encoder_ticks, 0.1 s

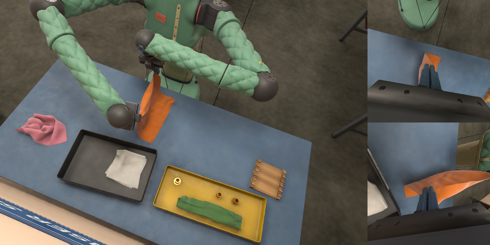R joints 112 13 -114 82 -41 92 141, 738 83 165, -50 -3 -87, -86 -14 50, 2. L joints 103 38 -86 131 113 -100 96, 493 78 196, -13 16 -98, -1 99 16, 2. Torso joints 546. Base. Camera 1150 373 1089, -45 -8 -89, -35 93 9
3322,2192,753,2985,1587,3092,3650,2,3219,2476,1065,3541,3336,906,3143,2,546,0,0,2048

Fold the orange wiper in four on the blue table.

3321,2206,741,3003,1571,3079,3653,0,3211,2442,1048,3531,3324,904,3165,0,546,0,0,2048
